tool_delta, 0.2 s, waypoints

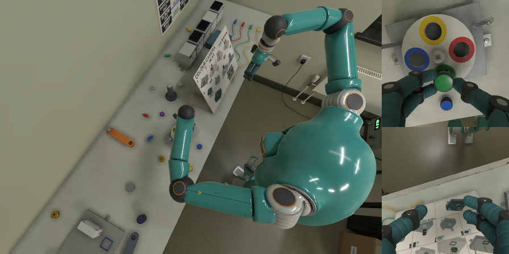R 301 659 556, 1 100 0, -65 0 -76, 50, tips 0 -34 146, 12 33 147, -12 33 147. L -7 891 337, 0 100 0, 67 0 74, 20, tips 0 18 145, 12 -19 146, -12 -18 146. Base. Camera 969, 2 92 39, 100 -2 0

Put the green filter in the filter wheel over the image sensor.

R500500500500500500501t500500500i500500500m500500500 L500500507500500500486t500492497i500507498m500507498 B500500500
